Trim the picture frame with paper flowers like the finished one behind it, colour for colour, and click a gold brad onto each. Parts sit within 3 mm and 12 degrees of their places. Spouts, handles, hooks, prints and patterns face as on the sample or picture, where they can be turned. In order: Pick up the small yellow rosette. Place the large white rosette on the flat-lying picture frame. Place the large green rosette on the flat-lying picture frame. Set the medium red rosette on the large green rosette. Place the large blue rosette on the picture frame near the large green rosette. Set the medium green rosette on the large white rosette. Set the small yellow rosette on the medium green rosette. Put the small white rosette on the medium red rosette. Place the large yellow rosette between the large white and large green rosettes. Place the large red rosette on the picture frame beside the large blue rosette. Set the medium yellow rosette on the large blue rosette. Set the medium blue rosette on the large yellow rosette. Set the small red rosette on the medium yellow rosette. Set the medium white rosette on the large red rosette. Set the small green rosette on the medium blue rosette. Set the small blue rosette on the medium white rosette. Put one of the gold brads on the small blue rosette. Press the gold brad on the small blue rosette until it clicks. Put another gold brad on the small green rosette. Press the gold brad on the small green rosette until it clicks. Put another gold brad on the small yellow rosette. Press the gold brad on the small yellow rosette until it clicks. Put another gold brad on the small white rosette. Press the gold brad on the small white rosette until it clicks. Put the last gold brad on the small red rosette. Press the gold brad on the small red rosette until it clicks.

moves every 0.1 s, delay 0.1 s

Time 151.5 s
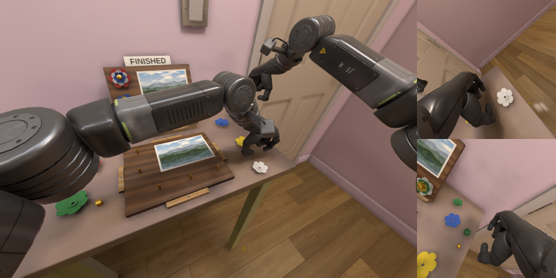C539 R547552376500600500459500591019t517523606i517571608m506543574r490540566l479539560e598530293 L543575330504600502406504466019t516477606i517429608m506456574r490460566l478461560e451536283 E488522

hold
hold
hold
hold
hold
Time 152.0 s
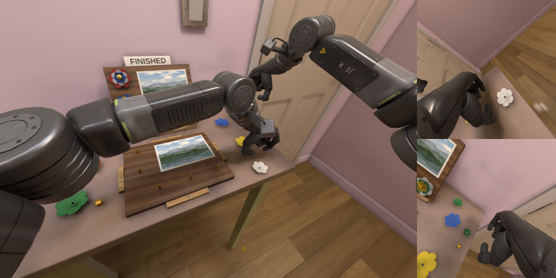C539 R547552376500600500459500591019t517523606i517571608m506543574r490540566l479539560e598530293 L543575330504600502406504466019t516477606i517429608m506456574r490460566l478461560e451536283 E488522

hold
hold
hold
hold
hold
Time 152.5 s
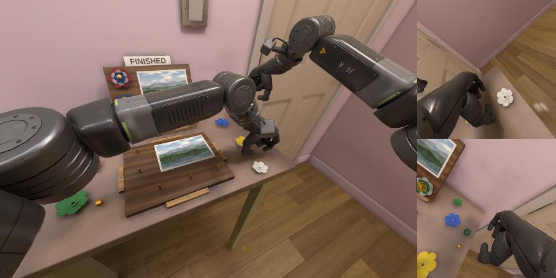C539 R547552376500600500459500591019t517523606i517571608m506543574r490540566l479539560e598530293 L543575330504600502406504466019t516477606i517429608m506456574r490460566l478461560e451536283 E488522

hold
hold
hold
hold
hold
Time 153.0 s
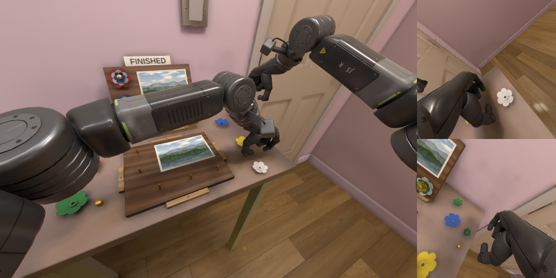C539 R547552376500600500459500591019t517523606i517571608m506543574r490540566l479539560e598530293 L543575330504600502406504466019t516477606i517429608m506456574r490460566l478461560e451536283 E488522

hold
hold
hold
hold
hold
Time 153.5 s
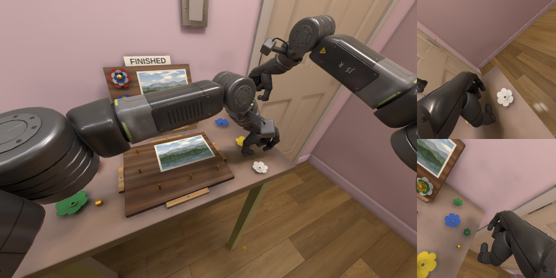C539 R547552376500600500459500591019t517523606i517571608m506543574r490540566l479539560e598530293 L543575330504600502406504466019t516477606i517429608m506456574r490460566l478461560e451536283 E488522

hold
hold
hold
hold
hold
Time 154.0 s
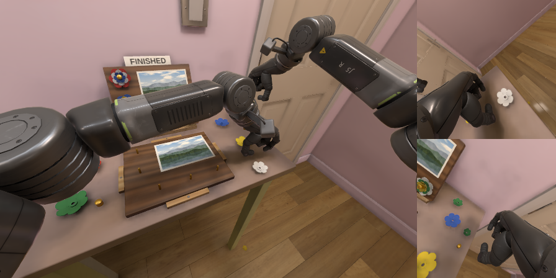C539 R547552376500600500459500591019t517523606i517571608m506543574r490540566l479539560e598530293 L543575330504600502406504466019t516477606i517429608m506456574r490460566l478461560e451536283 E488522

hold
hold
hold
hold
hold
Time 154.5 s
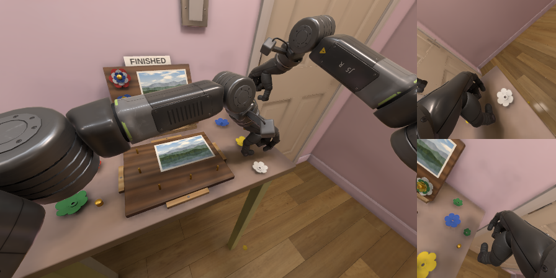C539 R547552376500600500459500591019t517523606i517571608m506543574r490540566l479539560e598530293 L543575330504600502406504466019t516477606i517429608m506456574r490460566l478461560e451536283 E488522

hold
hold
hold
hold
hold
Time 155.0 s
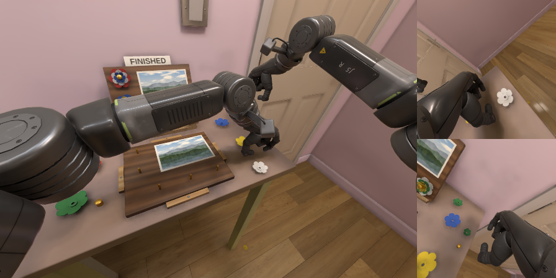C539 R547552376500600500459500591019t517523606i517571608m506543574r490540566l479539560e598530293 L543575330504600502406504466019t516477606i517429608m506456574r490460566l478461560e451536283 E488522

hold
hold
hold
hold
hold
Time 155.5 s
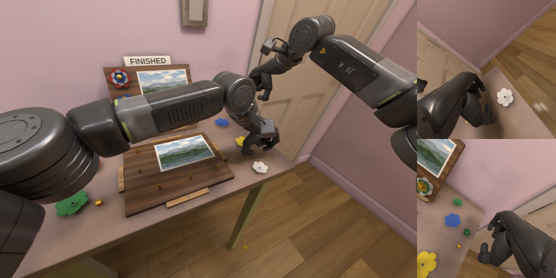C539 R547552376500600500459500591019t517523606i517571608m506543574r490540566l479539560e598530293 L543575330504600502406504466019t516477606i517429608m506456574r490460566l478461560e451536283 E488522

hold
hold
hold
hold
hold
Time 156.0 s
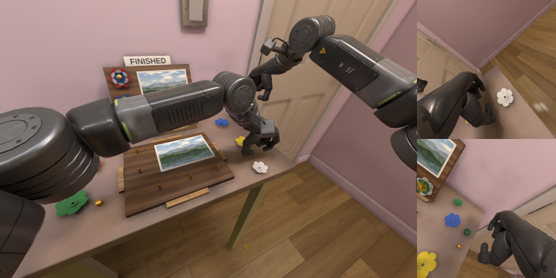C539 R547552376500600500459500591019t517523606i517571608m506543574r490540566l479539560e598530293 L543575330504600502406504466019t516477606i517429608m506456574r490460566l478461560e451536283 E488522

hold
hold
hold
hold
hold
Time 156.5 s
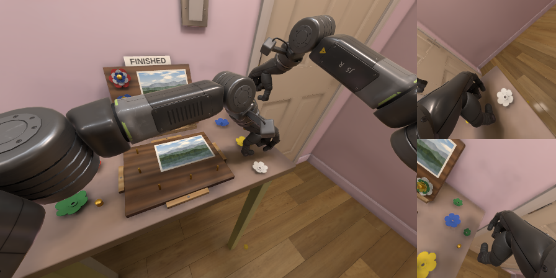C539 R547552376500600500459500591019t517523606i517571608m506543574r490540566l479539560e598530293 L543575330504600502406504466019t516477606i517429608m506456574r490460566l478461560e451536283 E488522

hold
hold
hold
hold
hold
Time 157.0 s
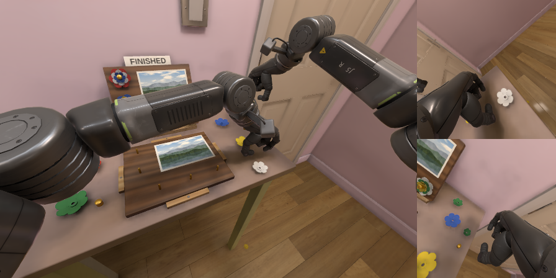C539 R547552376500600500459500591019t517523606i517571608m506543574r490540566l479539560e598530293 L543575330504600502406504466019t516477606i517429608m506456574r490460566l478461560e451536283 E488522

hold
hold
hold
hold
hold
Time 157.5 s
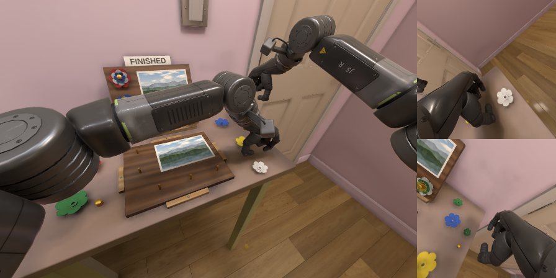C539 R547552376500600500459500591019t517523606i517571608m506543574r490540566l479539560e598530293 L543575330504600502406504466019t516477606i517429608m506456574r490460566l478461560e451536283 E488522

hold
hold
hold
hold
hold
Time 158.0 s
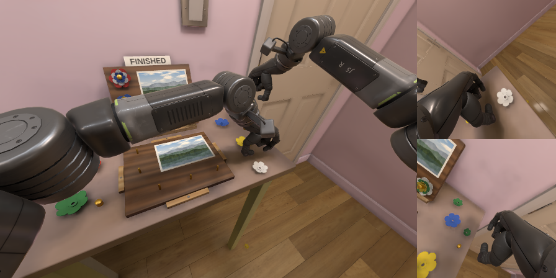C539 R547552376500600500459500591019t517523606i517571608m506543574r490540566l479539560e598530293 L543575330504600502406504466019t516477606i517429608m506456574r490460566l478461560e451536283 E488522

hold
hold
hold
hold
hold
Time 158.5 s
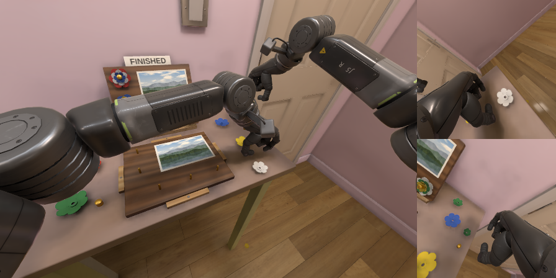C539 R547552376500600500459500591019t517523606i517571608m506543574r490540566l479539560e598530293 L543575330504600502406504466019t516477606i517429608m506456574r490460566l478461560e451536283 E488522

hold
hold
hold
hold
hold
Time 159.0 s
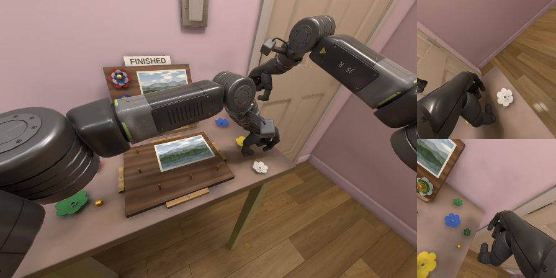C539 R547552376500600500459500591019t517523606i517571608m506543574r490540566l479539560e598530293 L543575330504600502406504466019t516477606i517429608m506456574r490460566l478461560e451536283 E488522

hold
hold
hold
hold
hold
